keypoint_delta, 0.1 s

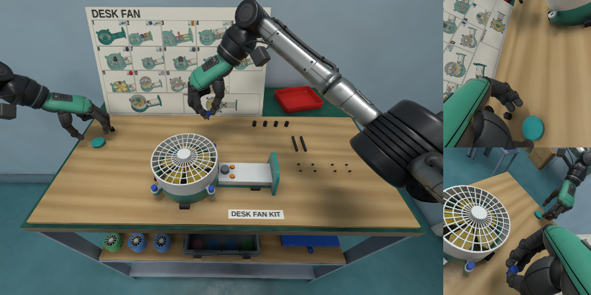R -35 322 406, 0 100 0, -97 0 -22, 5, tips 14 36 124, 24 54 125, 6 57 125, -10 43 56, -22 42 51. L -380 409 419, 0 100 0, -87 0 -49, 51, tips 14 -14 125, 23 -80 126, 6 -80 126, -10 -40 66, -22 -39 59. Base. Head 0 40. Camera 469, 0 75 66, 100 0 0

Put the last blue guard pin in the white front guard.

R448494481494500502505499499t501509497i499496499m500497498r500500500l500500500 L500500500495500497503500502t500500500i500500500m500500500r500500500l500500499 B500500500
